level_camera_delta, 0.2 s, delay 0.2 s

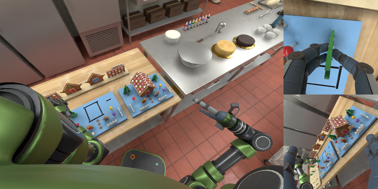R 285 526 254, -57 36 74, 60 80 7, 126, tips 0 -75 146, 12 74 147, -12 74 147. L -505 791 314, 5 100 -6, -51 8 86, 1, tips 0 9 145, 12 -9 146, -12 -9 146. Base. Camera 1723, 0 86 51, 100 0 0

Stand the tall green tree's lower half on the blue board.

R500500500500500500500t500500500 L500506500500500500499t500486493i500512494m500513495 B500500500
